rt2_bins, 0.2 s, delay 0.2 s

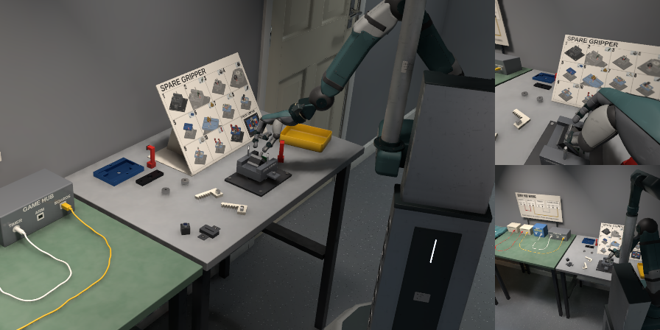R -24 550 113, -47 29 -83, 51 86 1, 10, tips 15 29 124, 16 65 126, 6 44 74. Base. Camera -1750 290 1017, 86 15 -49, 20 -98 6

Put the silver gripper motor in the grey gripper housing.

0 133 127 127 120 121 132 227 128 128 128 128 128 128 128 128 128 128 128 128
